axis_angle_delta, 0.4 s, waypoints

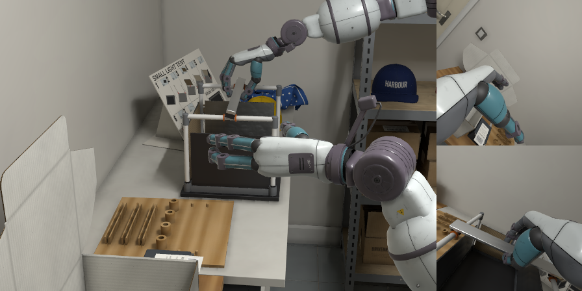R 610 -745 1066, 28 10 -96, 95 -16 26, 23, tips 22 36 153, 34 78 154, 9 79 154. L 633 106 1259, 38 -92 -9, -92 -39 6, 119, tips 21 14 152, 30 -130 154, 6 -130 154. Base. Camera 724 1174 1685, -3 -92 -38, -100 3 -1

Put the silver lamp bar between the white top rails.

right position: 0.4 0.0 -0.5; rotation: 0.16 0.99 0.00 12.0; gripper: 0.8; thumb: 0.2 1.7 -0.5; index: -0.1 -0.9 -0.3; middle: 0.0 -0.8 -0.3
left position: 0.0 0.0 0.0; thumb: 0.0 0.0 0.0
base: 0.0 0.0 0.0
